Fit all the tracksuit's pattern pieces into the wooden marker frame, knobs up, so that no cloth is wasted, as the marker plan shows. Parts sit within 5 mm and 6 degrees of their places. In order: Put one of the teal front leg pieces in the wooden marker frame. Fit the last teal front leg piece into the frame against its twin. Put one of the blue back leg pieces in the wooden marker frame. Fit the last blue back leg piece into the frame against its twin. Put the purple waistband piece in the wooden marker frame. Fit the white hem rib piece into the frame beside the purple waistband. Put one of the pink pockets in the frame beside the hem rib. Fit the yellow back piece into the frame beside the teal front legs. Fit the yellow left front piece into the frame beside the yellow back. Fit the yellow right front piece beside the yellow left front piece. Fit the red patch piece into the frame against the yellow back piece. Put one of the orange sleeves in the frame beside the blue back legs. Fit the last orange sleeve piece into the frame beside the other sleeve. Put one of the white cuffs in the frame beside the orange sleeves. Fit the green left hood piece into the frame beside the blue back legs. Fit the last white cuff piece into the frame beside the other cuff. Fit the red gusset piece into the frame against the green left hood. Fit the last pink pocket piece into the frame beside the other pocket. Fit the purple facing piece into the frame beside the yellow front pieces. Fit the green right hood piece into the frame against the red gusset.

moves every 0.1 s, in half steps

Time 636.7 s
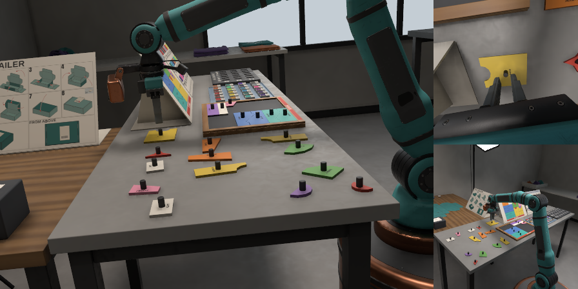C518 R446573548500600500515500401022

R503548501
R503540501
R503528501
R501516502498500501500
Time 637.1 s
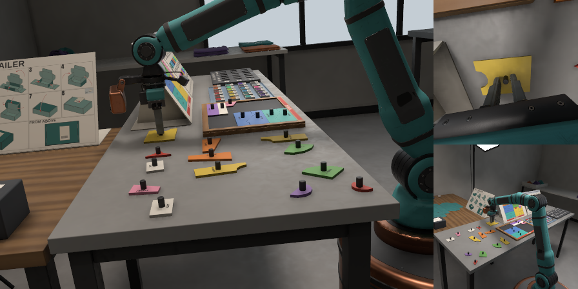C518 R446580548500600500515500401022

hold
R503502501
hold
R502498499500500500478
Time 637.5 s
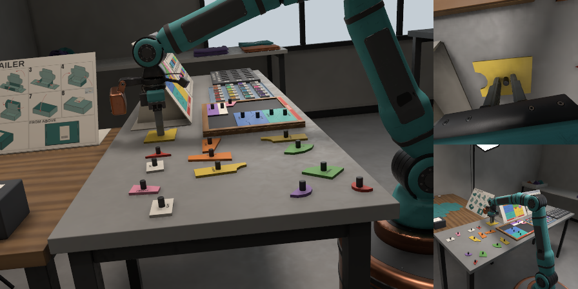C518 R446581548500600500515500401022

hold
hold
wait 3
R503476501
R505454502500498500500
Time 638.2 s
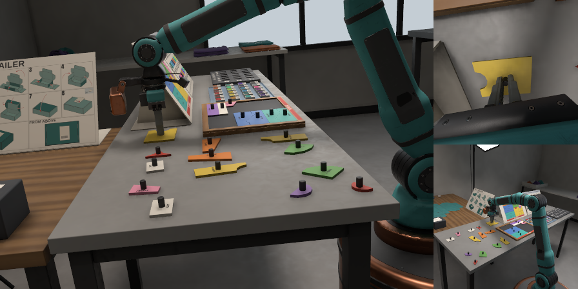C518 R446580548500600500515500401011

R520426506500490500500
R543412511500480500500
R577422523500462500500
R608442535500446500500
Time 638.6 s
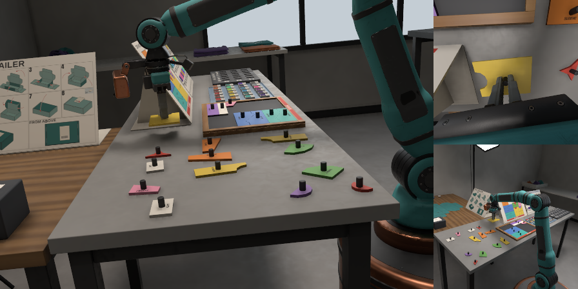C518 R452567550500600500526500403011

R631468550500434500500
R640484561500428500500
R644494569499426498500
R644498578501424497500
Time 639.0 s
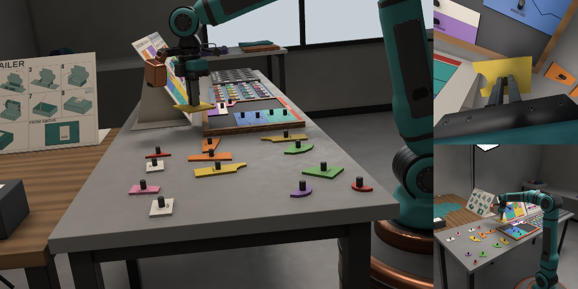C518 R475564559499600499563500422011

R643498585502420499500
R643498591502418499500
R646496596502418499500
R645498599501418497500
